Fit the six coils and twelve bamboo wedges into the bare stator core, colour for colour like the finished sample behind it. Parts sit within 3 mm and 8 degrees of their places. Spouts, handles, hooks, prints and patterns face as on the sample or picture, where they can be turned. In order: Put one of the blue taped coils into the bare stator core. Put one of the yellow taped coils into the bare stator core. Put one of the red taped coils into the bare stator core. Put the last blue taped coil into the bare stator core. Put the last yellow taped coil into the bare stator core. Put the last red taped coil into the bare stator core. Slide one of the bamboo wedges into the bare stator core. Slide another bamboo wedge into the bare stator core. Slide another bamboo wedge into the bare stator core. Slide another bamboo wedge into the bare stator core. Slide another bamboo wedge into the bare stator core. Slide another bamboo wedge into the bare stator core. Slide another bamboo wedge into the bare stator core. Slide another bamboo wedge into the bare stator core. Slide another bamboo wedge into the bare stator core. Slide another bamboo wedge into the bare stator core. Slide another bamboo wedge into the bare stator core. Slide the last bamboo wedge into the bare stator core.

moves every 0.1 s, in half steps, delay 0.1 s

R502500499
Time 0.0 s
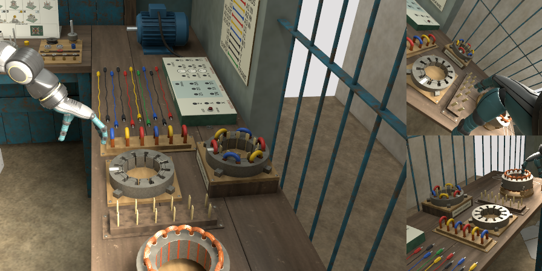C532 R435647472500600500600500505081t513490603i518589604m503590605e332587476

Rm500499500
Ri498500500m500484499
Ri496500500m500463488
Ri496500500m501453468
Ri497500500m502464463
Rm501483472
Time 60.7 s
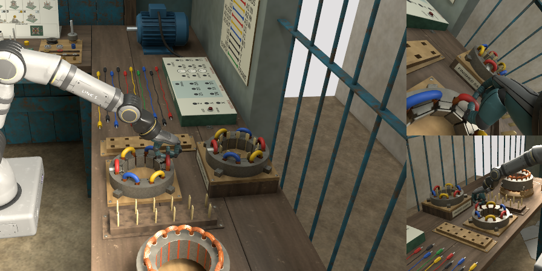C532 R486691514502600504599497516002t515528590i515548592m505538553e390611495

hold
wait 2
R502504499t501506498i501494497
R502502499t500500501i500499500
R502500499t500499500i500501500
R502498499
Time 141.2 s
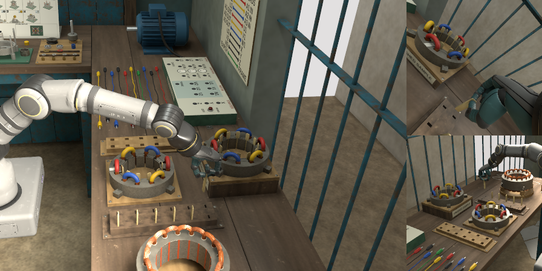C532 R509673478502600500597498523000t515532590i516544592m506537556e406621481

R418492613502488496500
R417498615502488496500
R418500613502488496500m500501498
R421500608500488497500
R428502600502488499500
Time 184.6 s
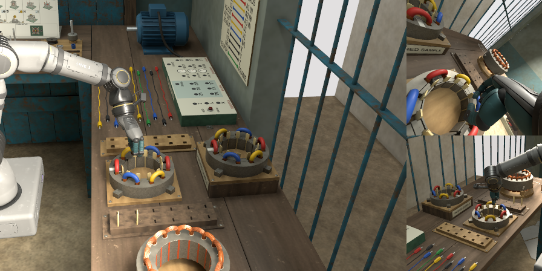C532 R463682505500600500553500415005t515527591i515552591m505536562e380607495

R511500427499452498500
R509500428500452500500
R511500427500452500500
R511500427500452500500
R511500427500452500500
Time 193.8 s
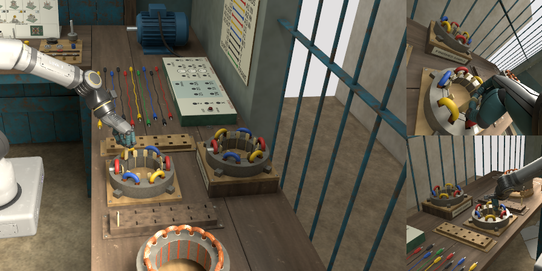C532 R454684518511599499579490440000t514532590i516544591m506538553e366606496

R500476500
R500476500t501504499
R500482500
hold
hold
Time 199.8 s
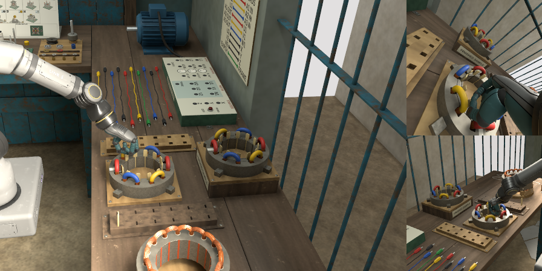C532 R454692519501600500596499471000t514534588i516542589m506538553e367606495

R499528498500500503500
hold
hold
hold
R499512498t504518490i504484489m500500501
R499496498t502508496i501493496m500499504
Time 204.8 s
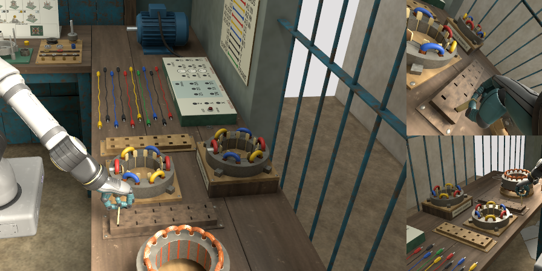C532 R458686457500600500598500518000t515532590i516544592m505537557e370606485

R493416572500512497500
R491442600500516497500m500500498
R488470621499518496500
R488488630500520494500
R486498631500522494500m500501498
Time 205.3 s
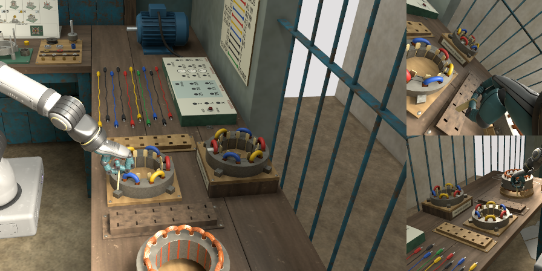C532 R456672476503600499600497508000t515532590i516544591m505537554e353607486

R488500630502522496500
R490500623502520496500
R490502614502520496500
R492510597502518496500
R491520579500514497500e499502535
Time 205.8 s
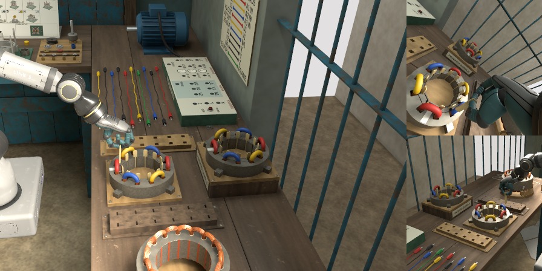C532 R453672502507600498599493492000t515532590i516544591m505538552e348608494

R495532552502510499500e506500529
R499538530502506499500
R500534513
R501524504
R500514500
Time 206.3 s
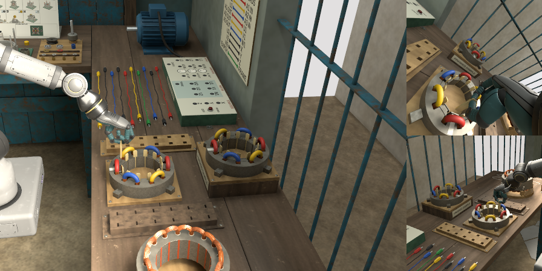C532 R452678511508600498599492486000t515532590i516544591m505538552e350608499

R502506499
hold
hold
hold
R502510499502504499500
R502522499503508497500
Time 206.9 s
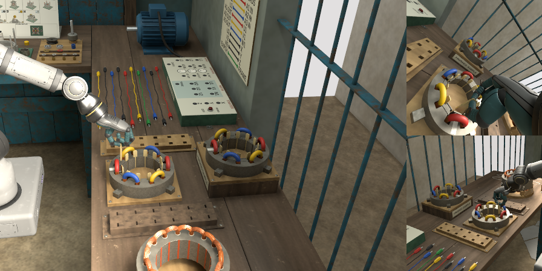C532 R452679511508600498599492486000t515532590i516544591m505538552e350607499

R502526499
R500520497503504497500
R502514499
R502514499
R502514499500500500500
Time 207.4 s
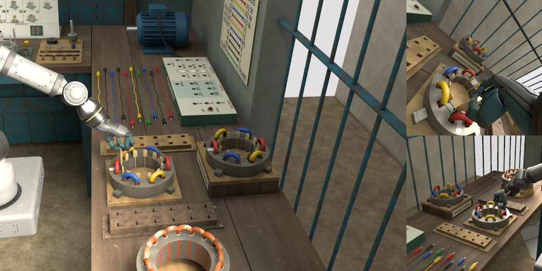C532 R452684511510599500598490482000t515532590i516544591m505538552e351607500

R502514499
hold
hold
R502502499
hold
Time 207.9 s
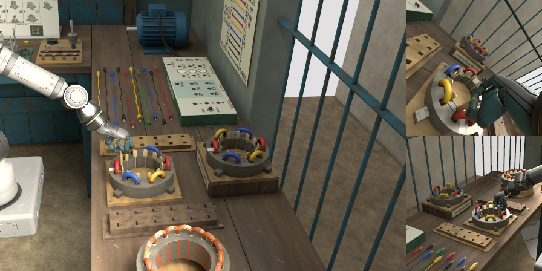C532 R452686511510600500598490482000t515532590i516544591m505538552e352607501

hold
Rt501503499i500497498
Rt500499500i500499500
R502500499i500501500
Rt500498500i500502500
Rt500498500i500503500
Rt500497500i500503500
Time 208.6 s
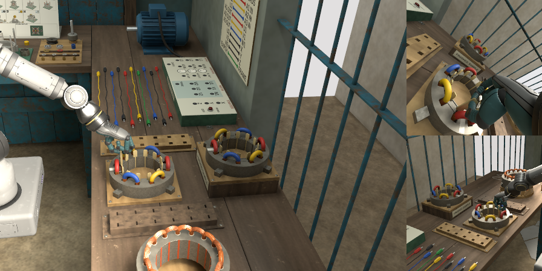C532 R452686511510600500598490482000t515530590i516546591m505538552e352607501

Ri500503500m500500501
Rt500499500i499503500m500499504
Rm500498506
Rm500499506
R502498499m500500505
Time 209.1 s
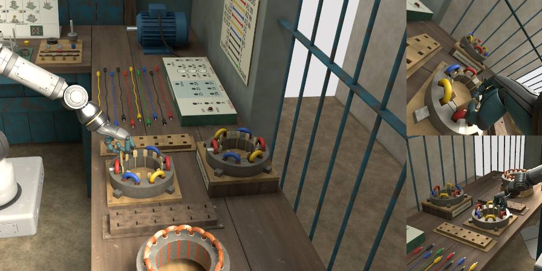C532 R452686511510600500598490482002t514528590i515550592m505536557e352607501

R502494499m500501504
R502484499m500500502
R500474500m500500502
R500472500500504503500t500505500i500495500
R498480501501514504500
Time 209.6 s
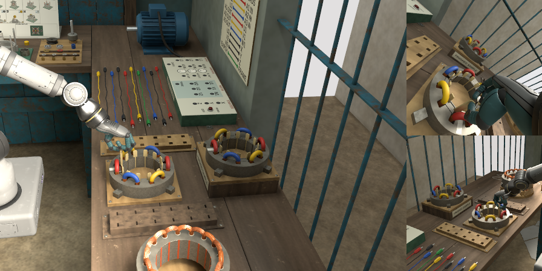C532 R452682511510600500598490482001t514529590i515550592m505536562e350608500

R501490502501522507500i500495500
R501496502502526509500t500503500i501495499
R503500500501526510500t500503500
R502502499502526509500i500497500
R504502499501522507500t500499500i500499500
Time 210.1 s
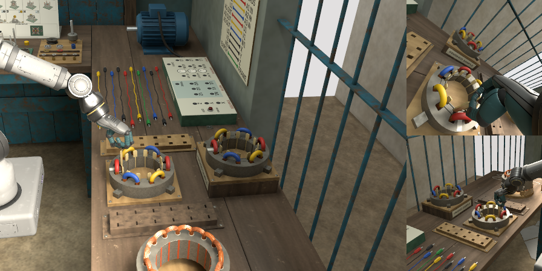C532 R452681512504600499593496465000t514534591i516544592m505536562e353607502

R502504499501518507500t500502499i500497499m500500499
R502508499501512504500t501502499m500500498
R502516499t502510494i502490493m500500497
R502524499501504502500t501506497i501494496m500500497
R502532499t501507497i501494497m500500497
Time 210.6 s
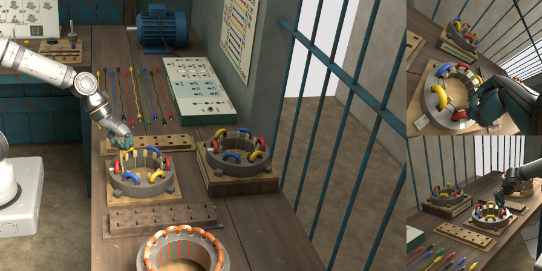C532 R452683512501600500590499456000t514534589i516542590m505536559e356607502

R500534497t503514492i503487492m500500497
Rt504521486i504482486
R499520498m500500497
hold
Rt504520486m500500498
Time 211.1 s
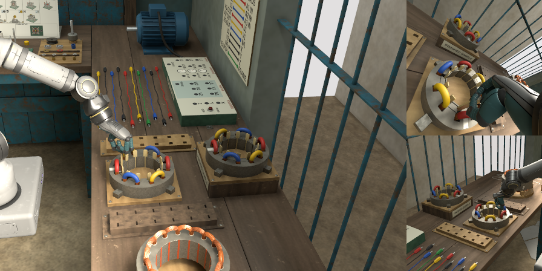C532 R452685512501600500590499456000t515535589i516542590m505536556e358607502

Rm500501498
R500518497
R500526497
R500536497m500501499
R500540497
R499544498
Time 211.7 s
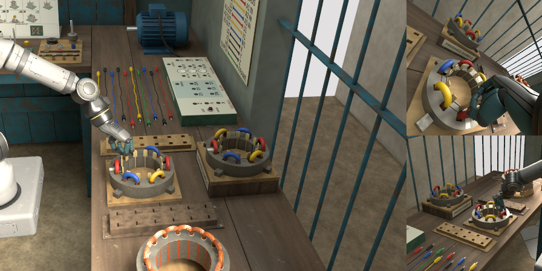C532 R452688512501600500590499456000t514535589i516542590m505538553e360606501

R500544497
R500540497
hold
hold
hold
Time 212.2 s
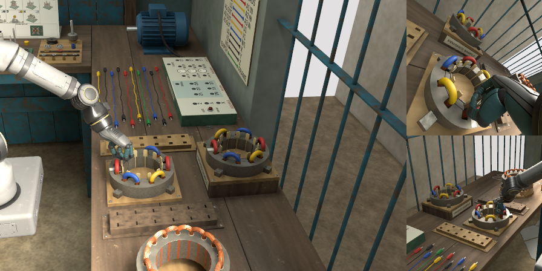C532 R452692512501600500590499456000t515534588i517542589m505538553e363606500

R499496496t504520487
R500470497500498503500t503515492i503487492m500499502
R500442497498492501500t501500499i500502499m500498506
R500418497500482500500t500486501i498517501m500500507
R505400496500474500500t499478501i497522501m500500506
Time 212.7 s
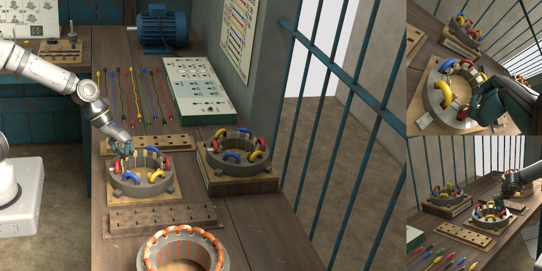C532 R452684512500600500591500459000t515533589i516546590m506537558e356607502

R509390492500468500500t498476504i497526504m500500504
R517388486500462500500t499481508i498521508m500499503
R524396479500458500500t499487507i499513507
R535420470500456500500i500506504
R542444463500456500500t499495501
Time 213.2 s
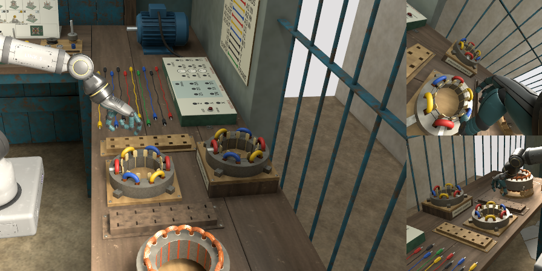C532 R455661509500600500599500486039t513505598i513576599m506536562e352607497

R544472462500458500500
R541488465500460500500t500499500
R530498474500464500500
R521500482499470498500
R512500490499480498500
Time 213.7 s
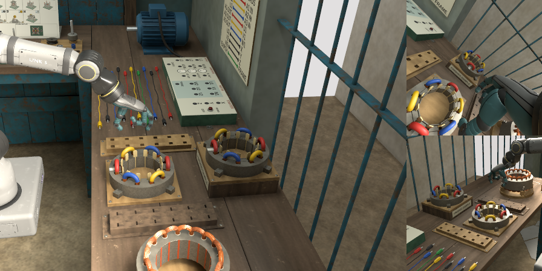C532 R463658502500600501599500515041t513503598i513576599m506536562e359605492

hold
hold
hold
hold
hold
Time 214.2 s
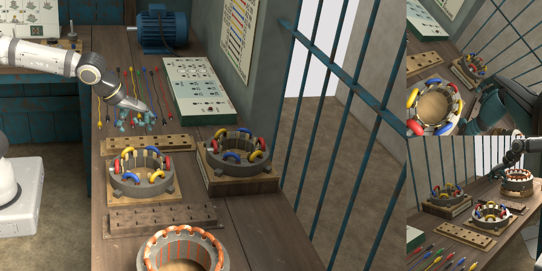C532 R464658501501600500598499519041t513503598i513576599m506536562e360605492

hold
hold
hold
hold
hold
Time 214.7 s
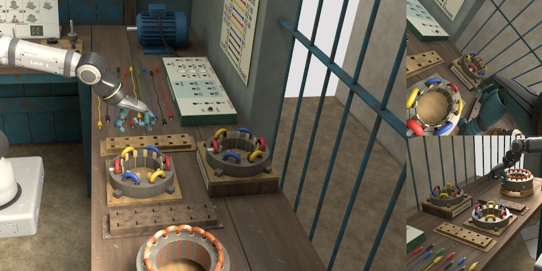C532 R464658501501600500598499519041t513503598i513576599m506536562e360605492

done
